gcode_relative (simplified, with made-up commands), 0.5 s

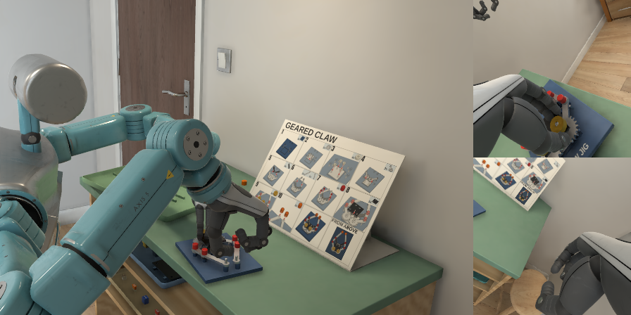R 490 -392 208, 0 0 -100, 99 15 0, 8, tips 18 30 107, 18 63 108, 6 43 74. L 530 5 55, 0 0 -100, 7 100 0, 30, tips 15 -24 125, 23 -69 126, 6 -69 125. Base. Camera 272 -1008 574, 30 90 -30, 95 -30 5

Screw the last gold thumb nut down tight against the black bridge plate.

T2 G91 G1 X0.0 Y0.0 Z0.0 A0.0 B0.0 C0.0 S16.4
T2 M100 (thumb) 0.2 -5.9 0.0
T2 M100 (index) 0.1 8.7 0.1
T2 M100 (middle) 0.0 7.3 0.1
